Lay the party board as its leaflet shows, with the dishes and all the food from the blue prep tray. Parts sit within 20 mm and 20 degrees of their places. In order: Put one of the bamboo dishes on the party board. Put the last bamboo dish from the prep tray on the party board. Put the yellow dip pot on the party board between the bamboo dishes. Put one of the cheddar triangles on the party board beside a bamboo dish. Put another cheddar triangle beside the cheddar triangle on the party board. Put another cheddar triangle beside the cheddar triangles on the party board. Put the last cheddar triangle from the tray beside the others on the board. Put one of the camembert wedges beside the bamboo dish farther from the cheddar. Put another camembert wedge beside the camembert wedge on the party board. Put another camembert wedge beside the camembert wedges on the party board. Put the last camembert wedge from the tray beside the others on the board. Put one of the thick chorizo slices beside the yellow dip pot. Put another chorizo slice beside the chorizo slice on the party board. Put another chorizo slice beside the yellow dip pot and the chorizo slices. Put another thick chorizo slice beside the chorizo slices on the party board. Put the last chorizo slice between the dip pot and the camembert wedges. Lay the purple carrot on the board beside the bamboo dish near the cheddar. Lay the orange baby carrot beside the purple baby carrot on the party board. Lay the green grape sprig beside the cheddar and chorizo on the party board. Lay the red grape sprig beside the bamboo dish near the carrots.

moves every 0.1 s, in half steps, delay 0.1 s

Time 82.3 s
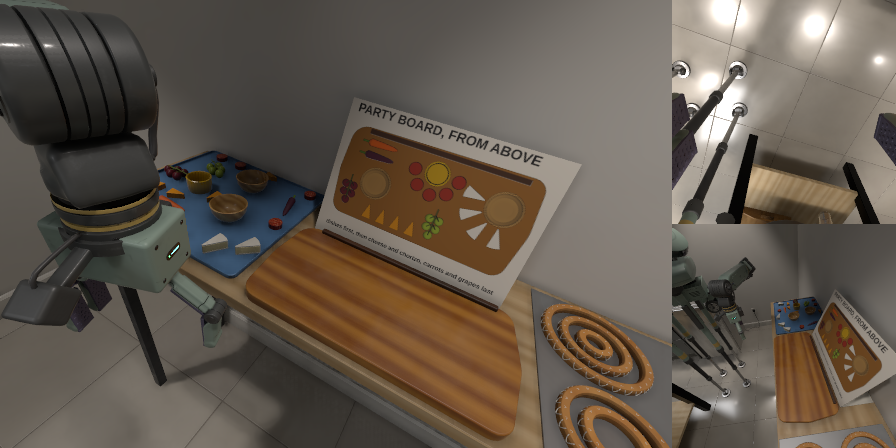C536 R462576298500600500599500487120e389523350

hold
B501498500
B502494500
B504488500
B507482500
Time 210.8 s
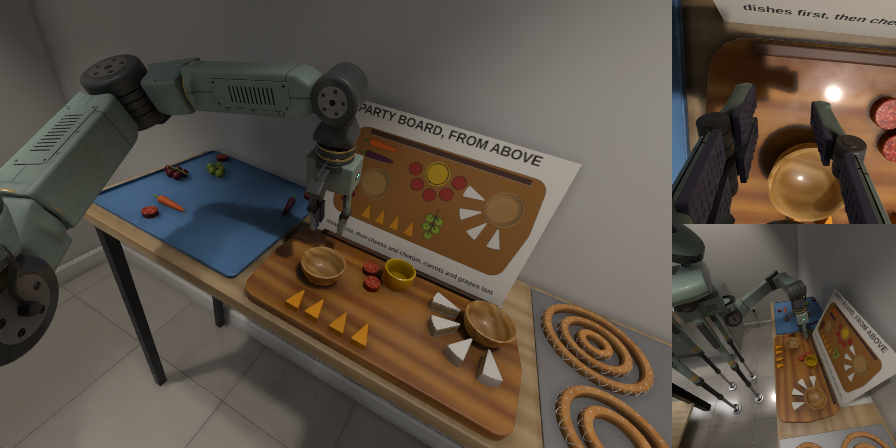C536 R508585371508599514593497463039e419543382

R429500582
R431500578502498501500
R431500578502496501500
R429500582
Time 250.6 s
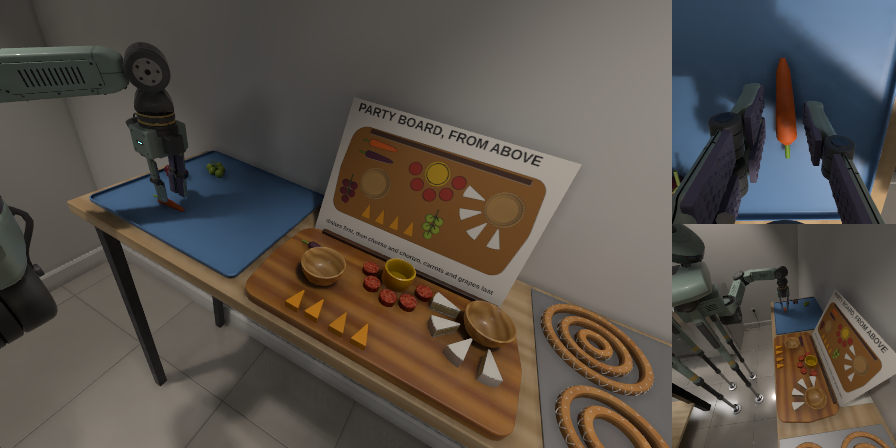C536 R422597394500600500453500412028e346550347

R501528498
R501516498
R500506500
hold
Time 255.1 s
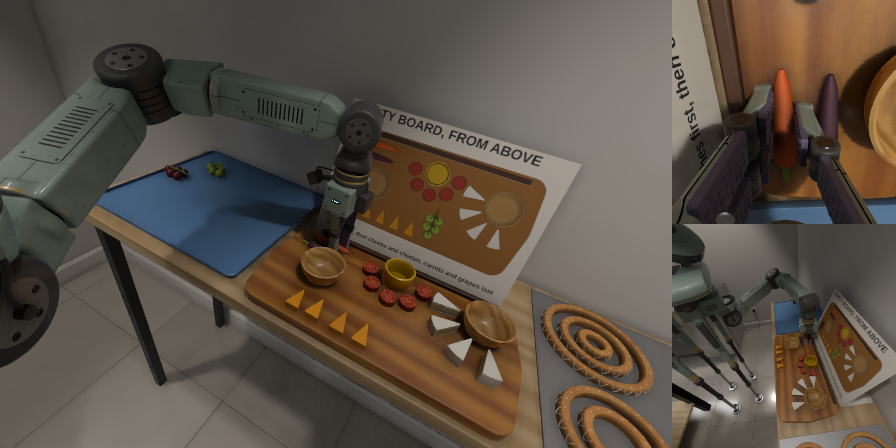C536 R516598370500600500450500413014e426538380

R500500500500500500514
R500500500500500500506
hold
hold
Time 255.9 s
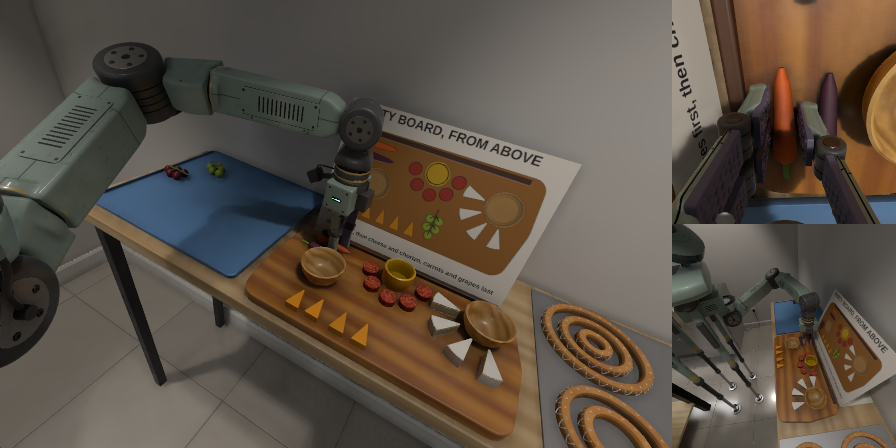C536 R516597370500600500450500413020e426538380

R488448507
R470450517500504500500
R450466532500508500500
R430484547500510500500
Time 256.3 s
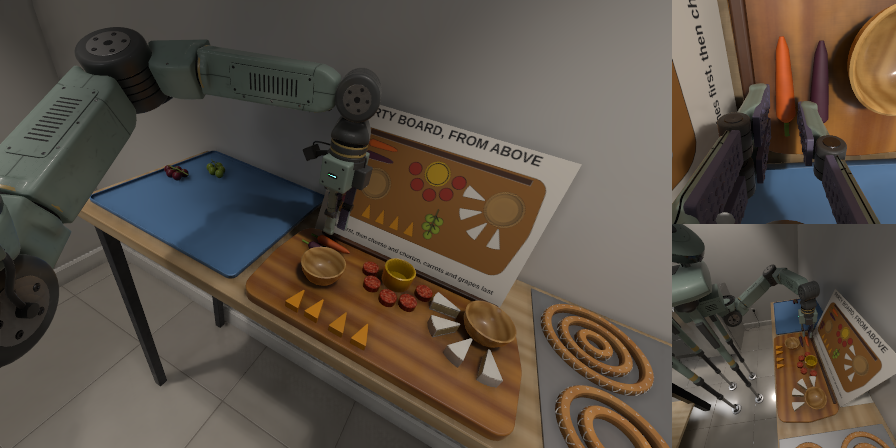C536 R509586374500600500448500415020e419533378

R415496555500510500538e417516503
R411500558500512500500
R414500561499512502500
R415500564499512502500
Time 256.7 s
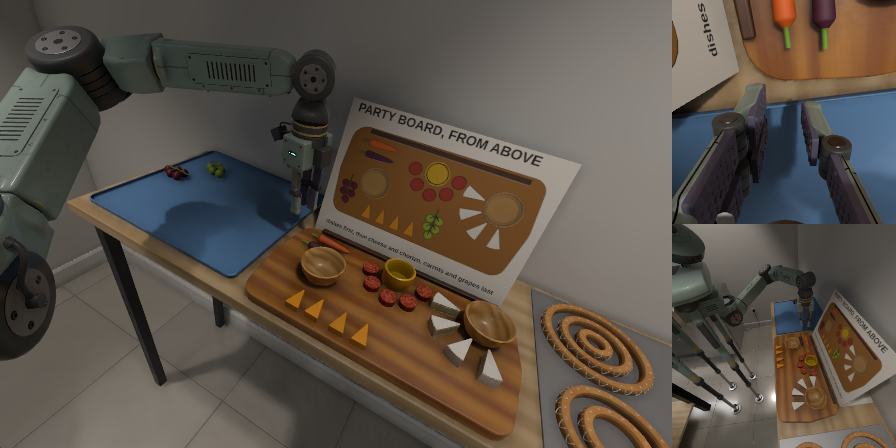C536 R493585385501600501441501419028e405536378

R414500566500512500500
R417500565500512500500
R418500568499512502500
R421500569501512503500e453522491
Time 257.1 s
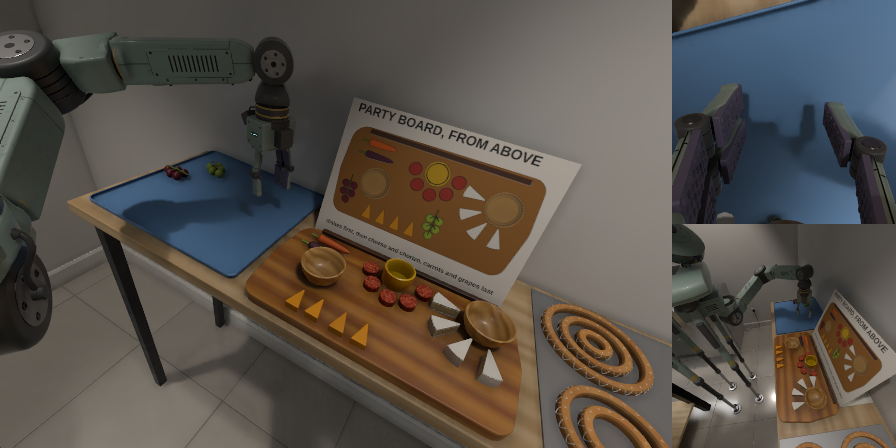C536 R474585399501600500434500425058e389540376

R422502572502512501500
R425502571500510500500
R424500573499510502500
R426500574502512501500
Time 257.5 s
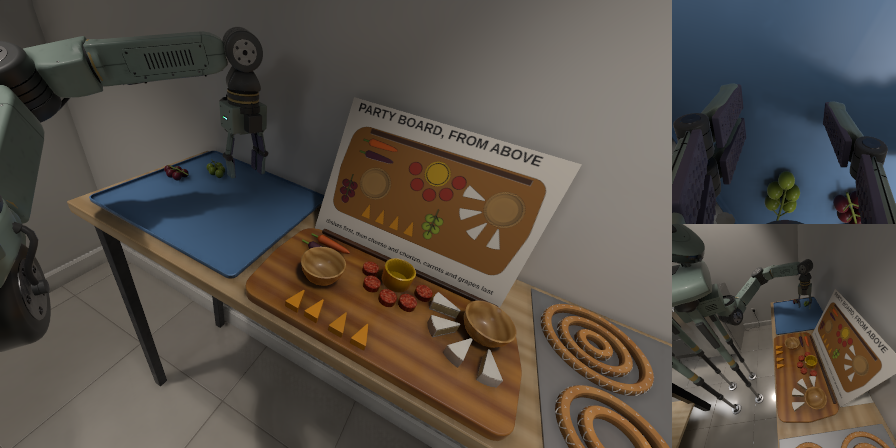C536 R457585415501600499428500431058e380544373

R425502575502512501500
R427504576502512501500
R434514575502512501500
R441530570502510501500
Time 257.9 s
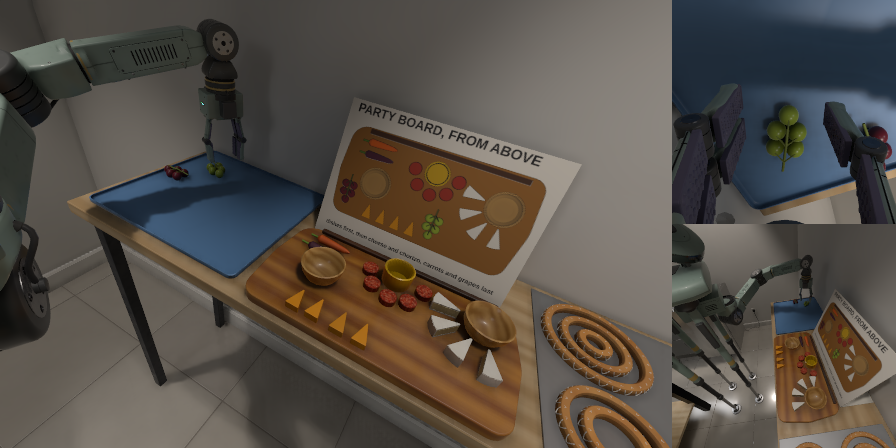C536 R438586434501600499421500439058e376548373

R454538556502508501500
R476534533
R491524515
R497510505
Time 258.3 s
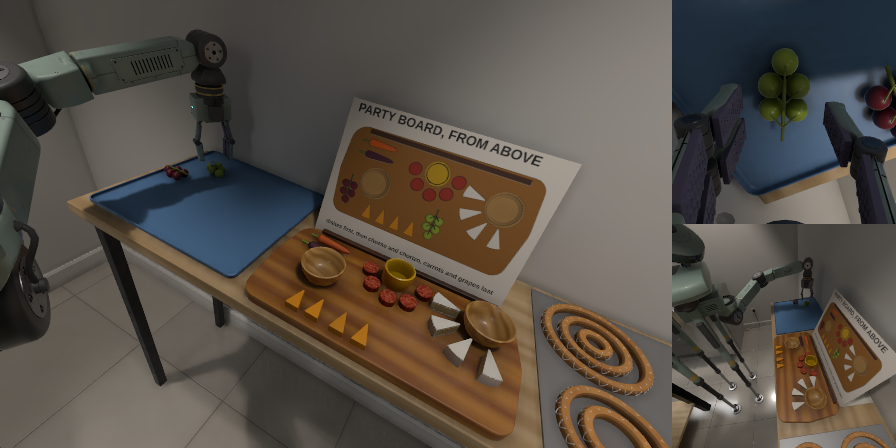C536 R431593442500600499419500442058e376551373

hold
hold
hold
R501502498500502500500
R502504496500504500500
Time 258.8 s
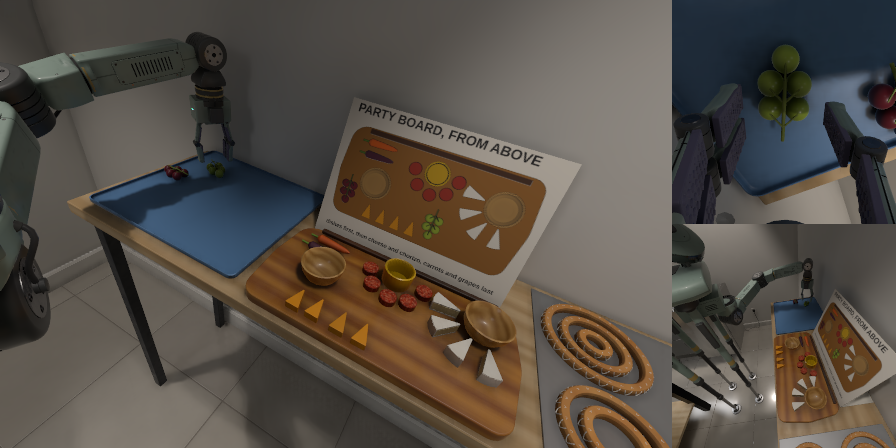C536 R431594442500600500419500442058e375552373

R502512496500504500500
R502522496500504500500
R501532498
R500536500
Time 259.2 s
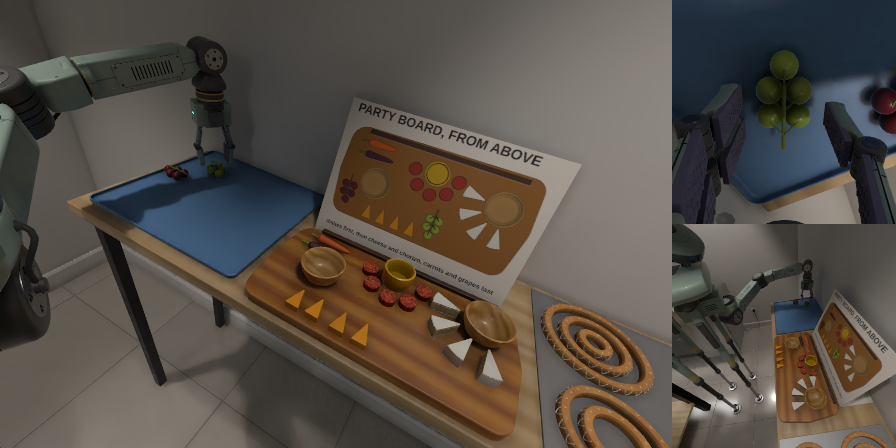C536 R431596441500600500417500444058e375553373

R500528500
R500516500
R500506500
hold
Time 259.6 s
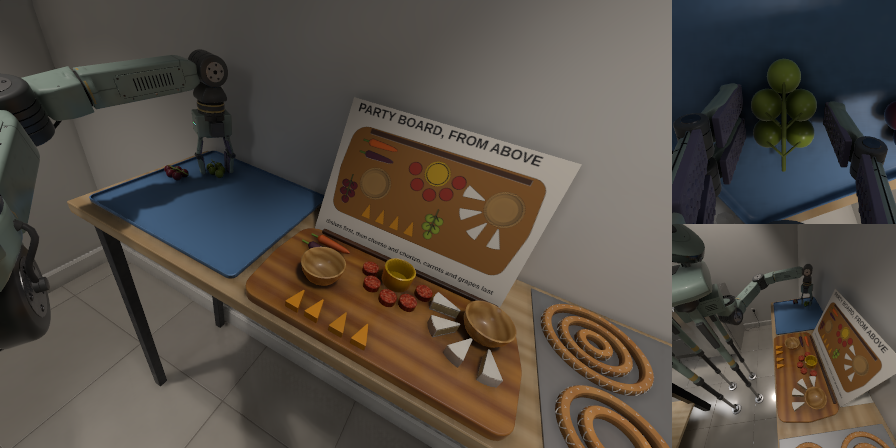C536 R431602441500600500417500444058e374556374

R500500500500500500480
hold
hold
hold
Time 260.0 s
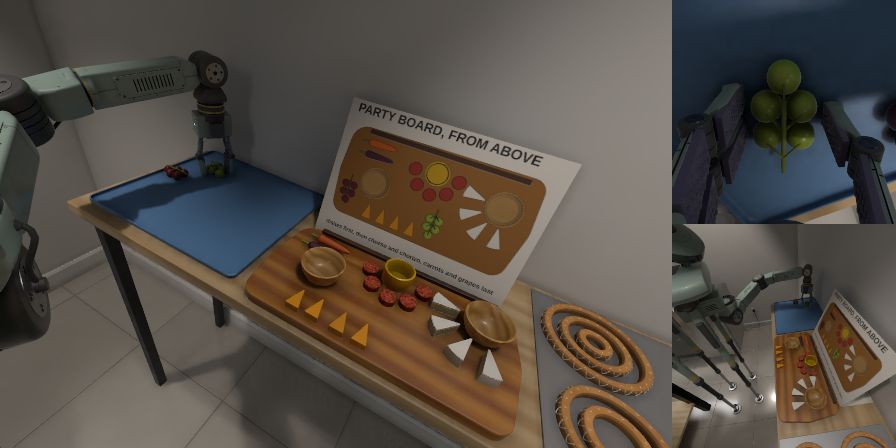C536 R431602441500600500417500444052e374556374

hold
hold
hold
R500500500500500500494
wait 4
R500486500
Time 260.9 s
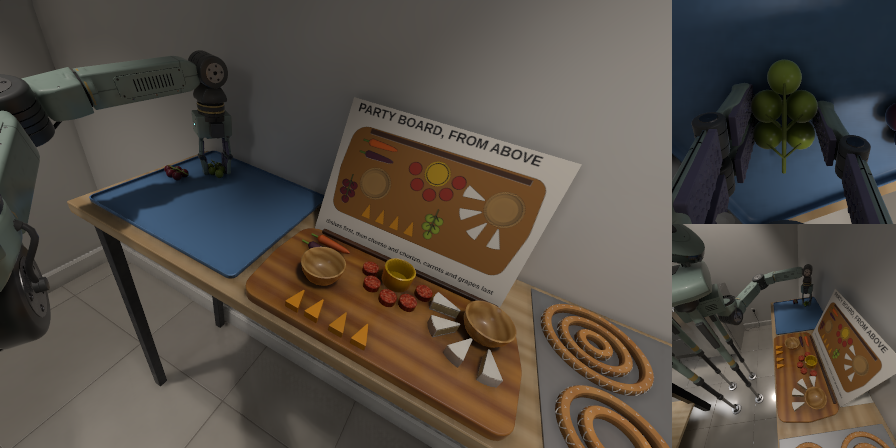C536 R431602441500600500417500444042e374556374

R500472500
R504454495500502500500
R513442486500504500500
R529438467500508500500e510474498
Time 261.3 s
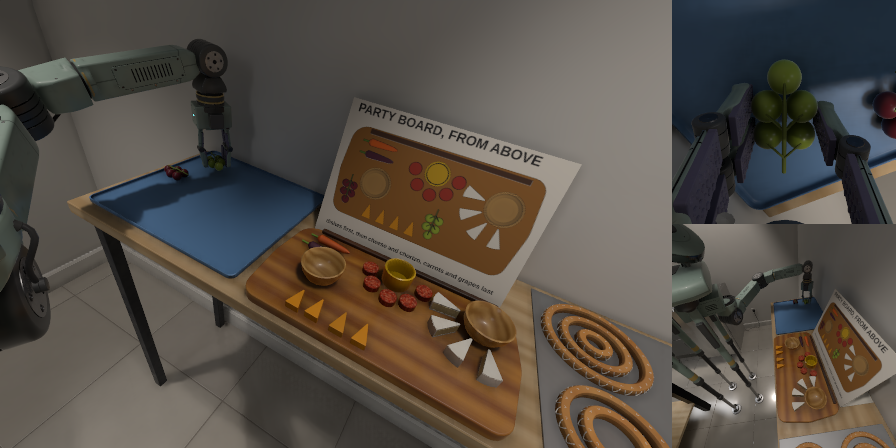C536 R433593440500600500416500445042e375551373

R547442447500514500500e508478497
R560462433499518502500
R569480424497518501500
R570494420498520499500
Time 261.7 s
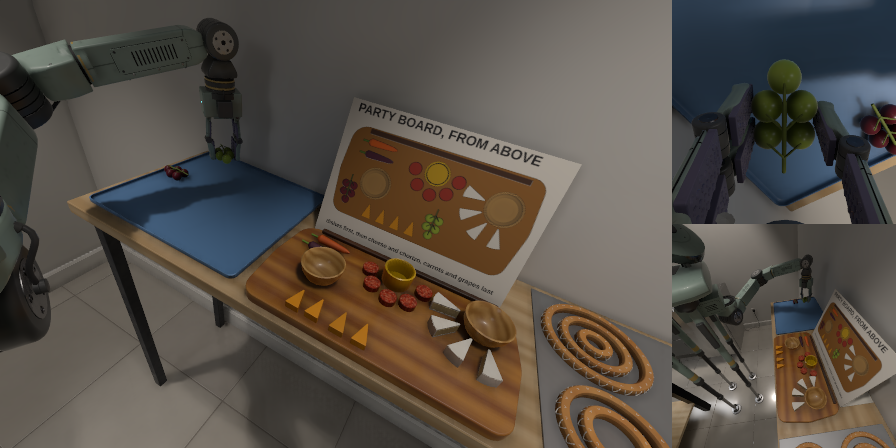C536 R443585428500600501411500455042e376548373

R570498420498520499500
R570500420498520499500
R573500419498520499500
R570502420498520499500
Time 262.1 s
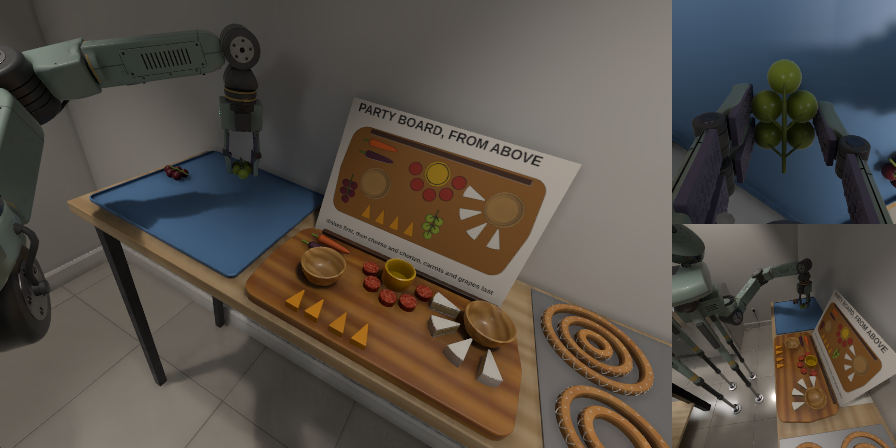C536 R459584411500600501405500469042e379546373

R570500420498520499500
R570500420500520500500
R570500420498520499500e549498518
R572500421498520499500
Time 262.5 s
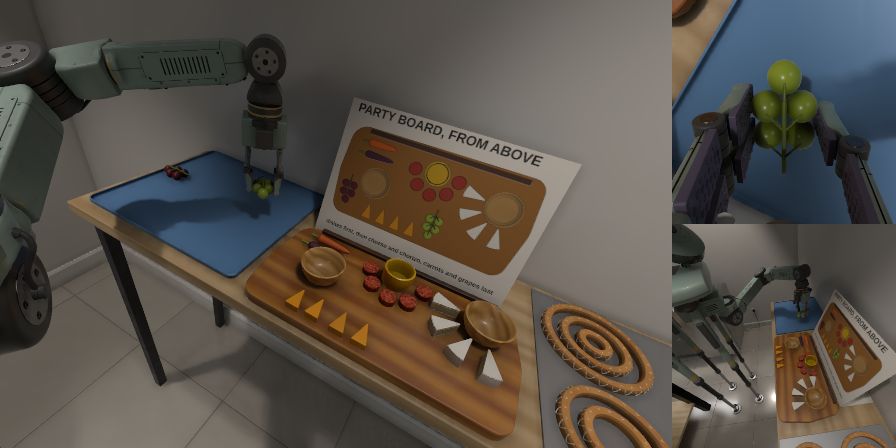C536 R474584393499600501401499484042e387543376

R571500423498520499500
R569500422500520500500
R568500421500520500500
R569500422499520497500
